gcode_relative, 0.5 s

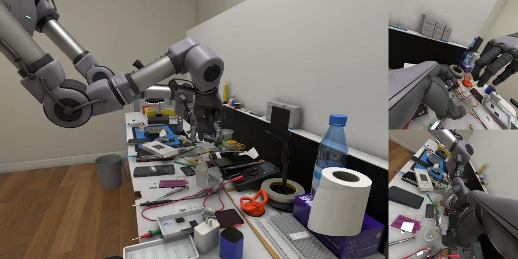R 534 -110 178, 0 0 -100, 41 91 0, 56, tips 15 11 124, 24 82 125, 5 82 125, -11 40 66, -27 37 60. L 569 -39 125, -37 -78 -50, -91 42 0, 60, tips 15 -9 124, 24 -84 125, 5 -84 125, -11 -40 66, -27 -38 59. Base. Camera 319 -733 378, 28 92 -28, 96 -29 -1

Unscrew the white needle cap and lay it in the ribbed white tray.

T1 G91 G1 X0.3 Y0.6 Z-22.1 A0.0 B0.0 C0.0 S56.5
T2 G91 G1 X0.5 Y-0.1 Z-22.3 A0.0 B0.0 C0.0 S60.0
